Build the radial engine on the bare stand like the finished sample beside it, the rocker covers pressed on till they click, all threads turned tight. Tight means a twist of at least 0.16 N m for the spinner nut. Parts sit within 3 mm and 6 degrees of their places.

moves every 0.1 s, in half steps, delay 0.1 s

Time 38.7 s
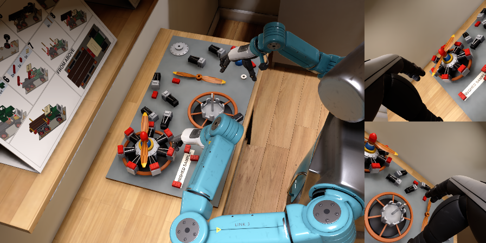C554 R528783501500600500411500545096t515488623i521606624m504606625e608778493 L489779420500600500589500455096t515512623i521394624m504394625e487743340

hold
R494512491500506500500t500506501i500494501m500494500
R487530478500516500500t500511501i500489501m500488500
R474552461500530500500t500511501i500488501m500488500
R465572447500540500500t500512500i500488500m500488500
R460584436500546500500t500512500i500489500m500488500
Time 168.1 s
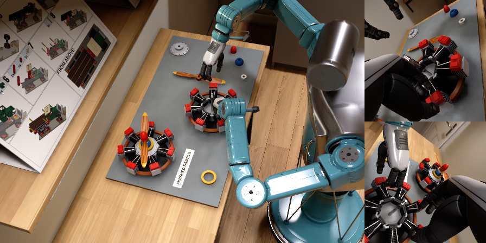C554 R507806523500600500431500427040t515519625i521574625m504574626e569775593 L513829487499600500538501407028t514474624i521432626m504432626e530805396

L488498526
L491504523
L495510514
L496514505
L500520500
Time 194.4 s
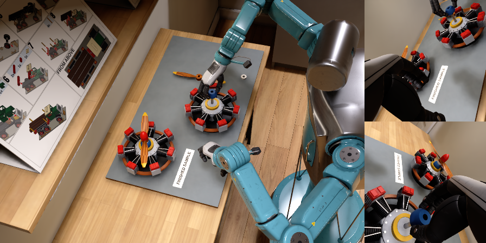C554 R505818509500600499416500445030t515524624i521569625m504570625e561772587 L503805423500600499559499419063t515492624i521414625m504414626e552794353

R500510500
R500512500
R500510500
hold
hold
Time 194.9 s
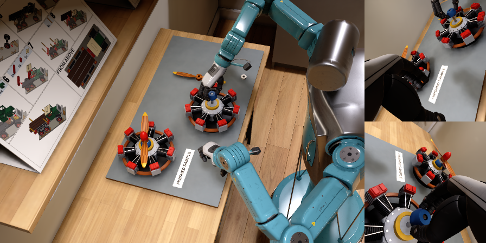C554 R505821509500600499416500445030t515524624i521569625m504570625e561773587 L503805423500600499559499419063t515492624i521414625m504414626e552794353

hold
R500510500
R500522500
R500528500
R500526500
R500524500
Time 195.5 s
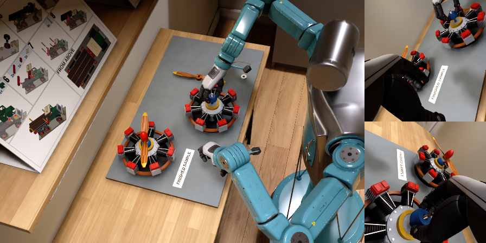C554 R505825509500600499416500445030t515524624i521569625m504570625e560775587 L503805423500600499559499419063t515492624i521414625m504414626e552794353

R500524500
R500520500
R500512500
R500506500
hold
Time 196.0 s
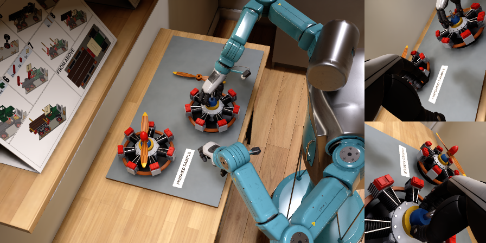C554 R505830509500600499416500445030t515524624i521569625m504570625e560777587 L503805423500600499559499419063t515492624i521414625m504414626e552794353

hold
R500500500t501508498i500495499m500497499
R500498500t500501500i500500501m500500501
Rt500499500i500501500m500501500
Rt500499500i500502500m500502500
R500498500t500498500i500502499m500502499
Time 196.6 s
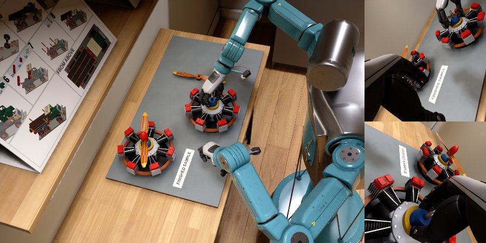C554 R505830509500600499416500445034t515522624i521571625m504571626e560777587 L503805423500600499559499419063t515492624i521414625m504414626e552794353

R500496500t500498500i500503500m500503500
R500488500t500494500i500506500m500506500
R500480500m500504500
R500462500m500503500
R500444503502498501500t501505500i500497500m500496500e509468501
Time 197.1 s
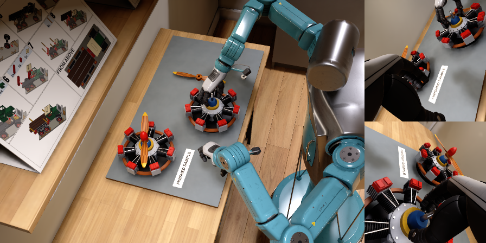C554 R505825509500600499416500445046t514516624i521577625m504577625e560775587 L503805423500600499559499419063t515492624i521414625m504414626e552794353

R508422513i500495500m500495500
R520416527500496500500i500495500m500495500
R541450555500492500500t500503500i500498500m500499500
R558496580500488500500t500505499i500498499m500499499
R564530592498486499500t500502500i500500499m500501500
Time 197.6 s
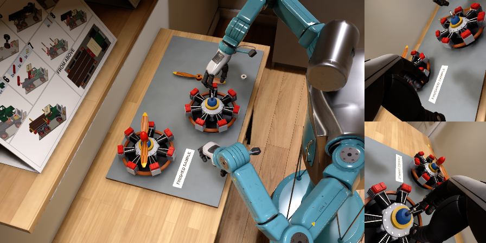C554 R513812520499600500420499440034t515523624i521572625m504572625e573773595 L503805423500600500559500419063t515492624i521414625m504414626e552794353

R563546590500486497500t500496500i500503500m500503500
R562554585501486498500t500492501i500506501m500505501
R560560584501488498500t500499500i500499501m500498500
R559562583501488498500t500505500i500498500m500498500
R557564581501488498500t500511498i500494499m500496499
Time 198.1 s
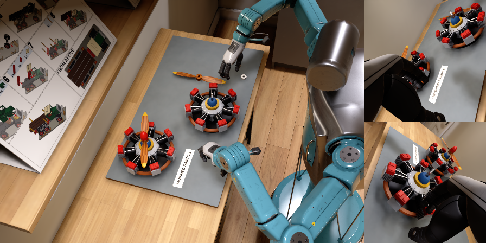C554 R529826542500600499427499431036t515522624i521573625m504573625e602785605 L503805423500600500559500419063t515492624i521414625m504414626e552794353

R557566579501488498500t500502500i500499500m500499500
R554566575500488500500t500497500m500499500e592528493
R542558558500490500500e565522493
R524544538e536512494 L500500500
R510524517503498500500e513502499
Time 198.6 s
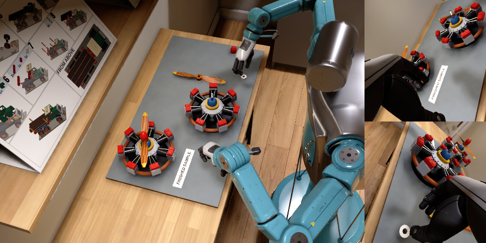C554 R540840558500600499433499425034t515523624i521572625m504571625e620791604 L503805423500600499559500419063t515492624i521414625m504414626e551794353

Ri500499500e502500501
hold
hold
hold
R500520500
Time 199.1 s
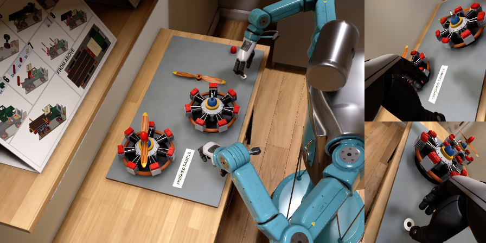C554 R541842560500600500434500425034t515522624i521571625m504571625e622792603 L503805423500600499559499419063t515492624i521414625m504414626e552794353

R498540499
R500546500
R500538500t500502500i500497500m500498500
R500526500t500504500i500495500m500495500
R500516500t500504500i500495500
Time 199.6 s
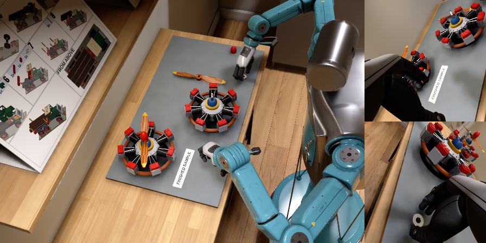C554 R541852559500600500434500425030t515524624i521568625m504569625e621791603 L503805423500600499559499419063t515492624i521414625m504414626e552794353

R500508500t500504500i500495500m500495500
Rt500504500i500495500m500495500
Ri500495500m500495500
Rt500504500i500494500m500495500
Rt500501500i500494500m500495500
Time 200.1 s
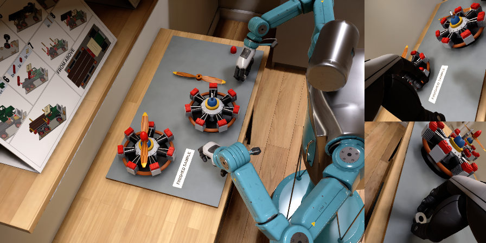C554 R541852559500600500434500425020t515528624i521563626m504563625e621791604 L503805423500600499559500419063t515492624i521414625m504414626e552794353

Ri500498499m500499500
Rt500505499i500496498
Rt501508498i500496498m500500499
Rm500499499
Rt501508498m500498499
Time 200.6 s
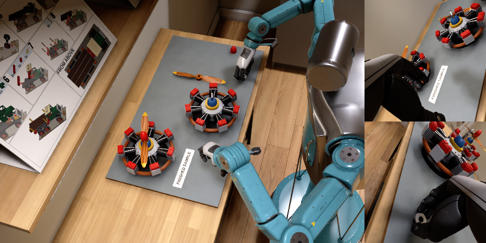C554 R541852560500600500434500425017t515529624i522561625m504561625e621791604 L503805423500600499559499419063t515492624i521414625m504414626e552794353

Rt500505499i499497499
R496488495
R491468489
R476446468
R458432442
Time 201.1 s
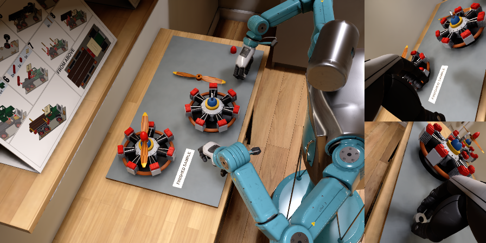C554 R540848558500600500433500425017t515529624i521561625m504561625e620791604 L503805423500600499559499419063t515492624i521414625m504414626e552794353

R445426423
R440424416
R441424415e389464493
R439426414e389452483
R438428415e391450470
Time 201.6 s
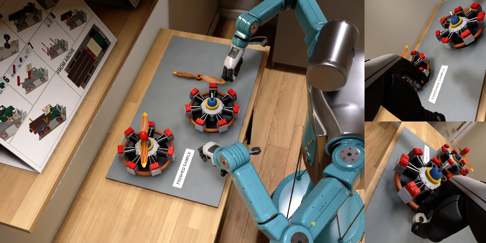C554 R525829537500600500434500425017t515529624i521561625m504561625e597785604 L503805423500600499559499419063t515492624i521414625m504414626e552794353

R437432414e392450458
R436436411e398450453
R437442410e402454441
R446466421t501506499e421468445
R461502444e450486461
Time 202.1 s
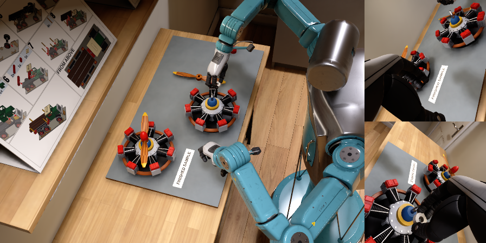C554 R508812512501600500434501425017t515529624i521561625m504561625e565770589 L503805423500600499559499419063t515492624i521414625m504414626e552794353

R478520472i500496499
R491516491t501507498i500495499
Rt501505499i500496500
hold
Ri500496499
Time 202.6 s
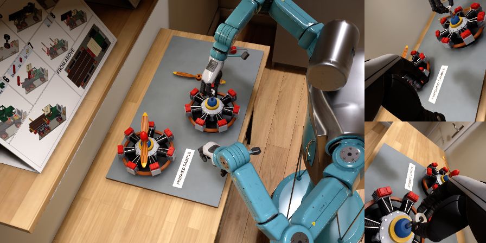C554 R505814509500600500434500425017t515529624i521561626m504561625e561770587 L503805423500600499559499419063t515492624i521414625m504414626e552794353

hold
R500504500498500499500
R500508500498500496500
R499510502
R500512500
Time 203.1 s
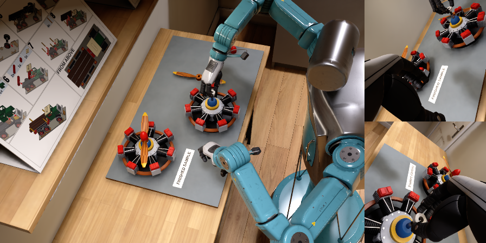C554 R505816509502600499434501425017t515529624i521561626m504561625e561771587 L503805423500600499559499419063t515492624i521414625m504414626e552794353

R500512500
R502512501
R500512500
R500512500
R500512500
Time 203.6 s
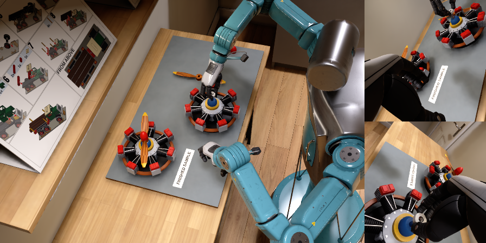C554 R505819509502600499434501425017t515529624i521561626m504561625e561772587 L503805423500600499559499419063t515492624i521414625m504414626e552794353

R500512500
R500512500
R500512500
R500512500
R500512500
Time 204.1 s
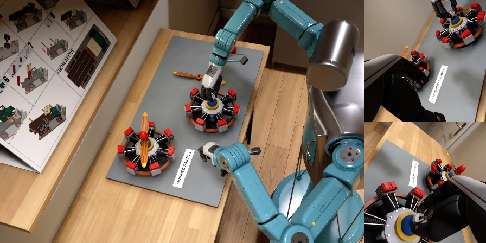C554 R505822509502600499434500425017t515529624i521561626m504561625e561773587 L503805423500600499559499419063t515492624i521414625m504414626e552794353

R500512500
R500512500
R500510500
R500508500
hold
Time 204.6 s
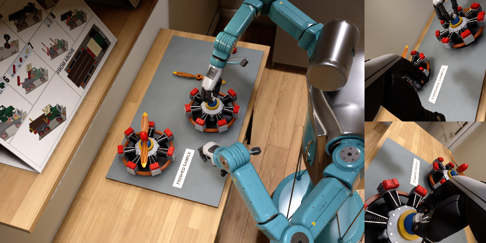C554 R505825509502600499434500425017t515529624i521561626m504561625e561775587 L503805423500600499559499419063t515492624i521414625m504414626e552794353

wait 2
Rt500503500i500498500m500499500
R500498500t500499500i500499500m500499500
Ri500501500m500501500
Rt500498500i500502500m500502500
R500498500t500498500i500503500m500503500
R500496500t500497500i500503500m500503500
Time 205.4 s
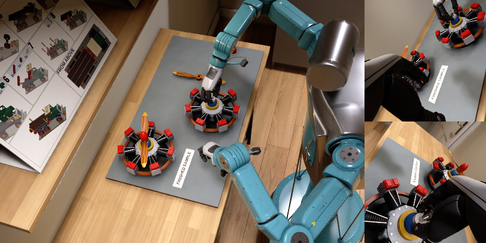C554 R505825509502600499434501425021t515527625i522562626m504563625e561775587 L503805423500600499559499419063t515492624i521414625m504414626e552794353

R500490500t500496500i500507500m500506500
R500480500t500498500
R500462500i500504499
R498450506500498500500t500501500e507474500
R490452540500492500500t500497500i500504500m500505500
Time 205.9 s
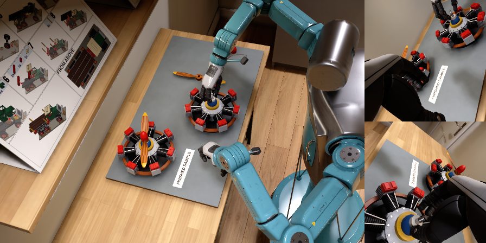C554 R505819509502600499434500425031t515524625i522569626m504569625e561772587 L503805423500600499559499419063t515492624i521414625m504414626e552794353

R482466576500484500500t500501500i499500500m500501500
R477496599500478500500
R475522608502476501500i500498500m500498500
R475540608500476503500
R476546607500478503500t500497500i500502500m500502500
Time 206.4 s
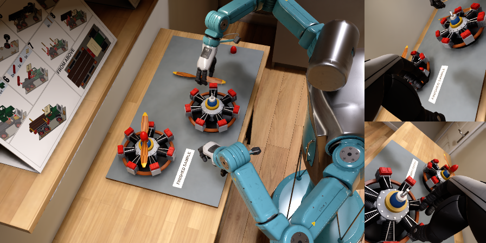C554 R501815528502600499445500416031t515524625i521569625m504570625e567776592 L503805423500600499559500419063t515492624i521414625m504414626e552794353

R478554605502478501500t500496500i500504500m500503500e507526508
R478560601502478501500m500503500e499520502
R480568592502480501500
R481572580502482501500
R487568555502486501500
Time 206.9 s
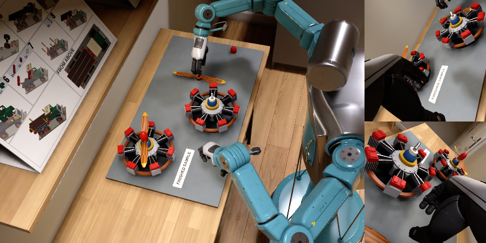C554 R495830555501600499462499407037t515521625i521573626m504573625e569783594 L503805423500600499559500419063t515492624i521414625m504414626e552794353

R493558527
R499534509
hold
hold
hold
